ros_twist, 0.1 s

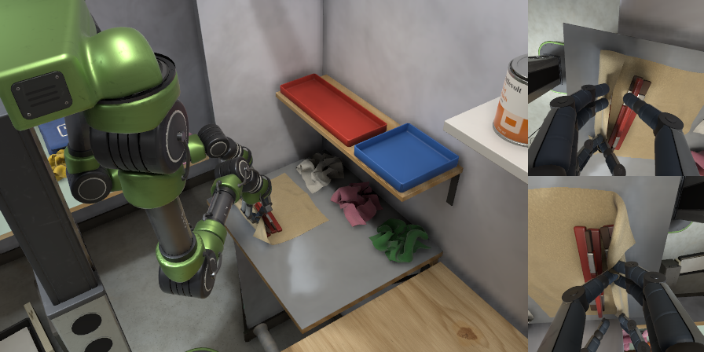R 410 90 943, 0 14 -99, -100 -1 0, 0, tips 0 -5 146, 12 3 147, -12 3 147. L 423 206 954, 0 0 -100, 100 7 0, 19, tips 0 19 145, 12 -18 147, -12 -17 147. Base. Camera -50 -884 1997, 35 68 -64, 86 -50 -7

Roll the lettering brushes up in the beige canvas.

right_twist: {linear: {x: 0.000, y: -0.001, z: 0.020}, angular: {x: 0.00, y: 0.00, z: 0.00}}
right_gripper: {position: 0.000}
right_thumb: {thumb_x: 0.000, thumb_y: -0.021, thumb_z: 0.010}
right_index: {index_x: 0.000, index_y: 0.010, index_z: 0.010}
right_middle: {middle_x: 0.000, middle_y: 0.010, middle_z: 0.010}
left_twist: {linear: {x: 0.000, y: 0.000, z: 0.000}, angular: {x: 0.00, y: 0.00, z: 0.00}}
left_gripper: {position: 0.019}
left_thumb: {thumb_x: 0.000, thumb_y: 0.000, thumb_z: 0.000}
left_index: {index_x: 0.000, index_y: 0.000, index_z: 0.000}
left_middle: {middle_x: 0.000, middle_y: 0.000, middle_z: 0.000}
cmd_vel: {linear: {x: 0.000, y: 0.000}, angular: {z: 0.00}}
